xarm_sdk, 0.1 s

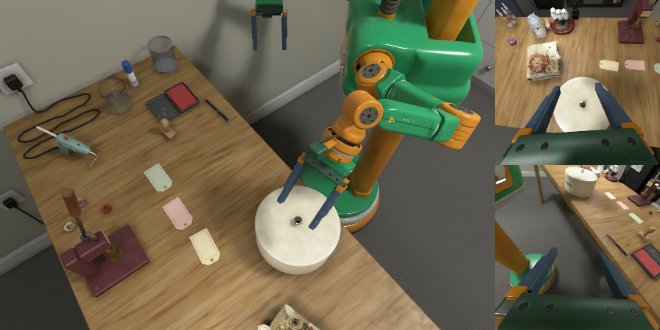R 347 -60 126, -14 80 -58, 97 24 10, 80. L 220 519 216, 35 51 -79, 82 -57 -1, 70. Camera 256 797 838, 11 -51 -86, -99 -16 -3
right.set_servo_cartesian([346.6, -60.2, 125.8, 170.6, -53.7, 111.5])
right.set_gripper_position(850)
left.set_servo_cartesian([219.7, 519.2, 216.0, -179.6, -38.3, 54.7])
left.set_gripper_position(739)

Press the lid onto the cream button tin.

finish()
